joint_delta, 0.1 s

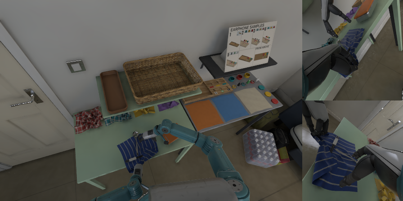R joints 58 27 -63 88 69 -60 -25, 503 -47 74, -1 0 -100, 29 96 -1, 93, tips 15 -6 125, 21 100 126, 4 102 125. L joints 37 36 -84 127 -4 -79 70, 334 64 15, 4 -1 -100, -94 33 -4, 0, tips 15 -42 123, 21 -56 125, 4 -55 124. Torso joints 280. Base. Camera 156 110 1095, 53 -23 -81, -32 -95 6

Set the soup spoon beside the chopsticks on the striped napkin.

R504482498474506503479492t500504500i500496500m500495500 L501502501502502500499517t500511502i500494501m500493501
